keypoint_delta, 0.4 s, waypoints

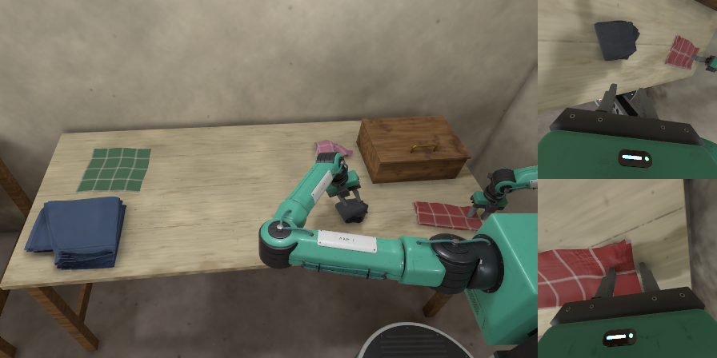R 872 1156 884, -3 100 0, 100 3 -9, 44. L 326 999 824, 50 86 0, 86 -50 0, 39. Base. Camera 1169, 3 74 67, 100 -3 0

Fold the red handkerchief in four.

R499502500504499500490500501 L501500500 B500500500
